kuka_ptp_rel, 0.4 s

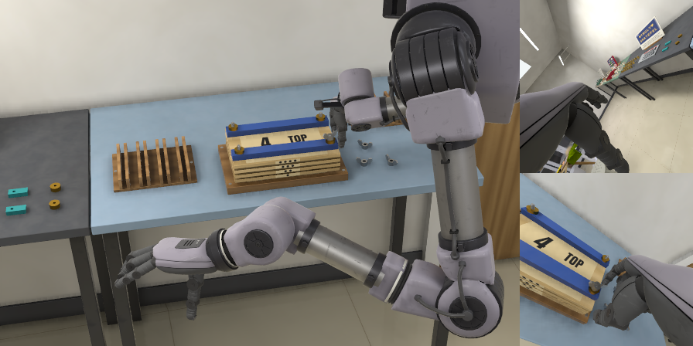R joints -33 14 109 -26 -72 91, 232 -435 122, 0 0 -100, 26 -97 0, 28, tips 15 19 125, 24 81 126, 5 43 74, -11 40 66, -27 38 59. L joints -20 18 130 0 -50 0, 433 342 310, 41 23 -89, -91 21 -36, 96, tips 15 12 123, 26 -105 124, 5 -106 125, -16 -106 122, -40 -102 103. Torso joints 658. Base. Camera 62 1276 1264, 17 -79 -59, -98 -19 -3

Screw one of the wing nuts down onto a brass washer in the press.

R: PTP_REL {A1 2.12, A2 -5.83, A3 -0.10, A4 -4.48, A5 -2.43, A6 -0.53}
R: GRIP(14.7)
R: SET_index({index_x -0.7, index_y -4.5, index_z -0.3})
L: PTP_REL {A1 0.23, A2 0.15, A3 -0.11, A4 0.08, A5 -0.04, A6 0.06}
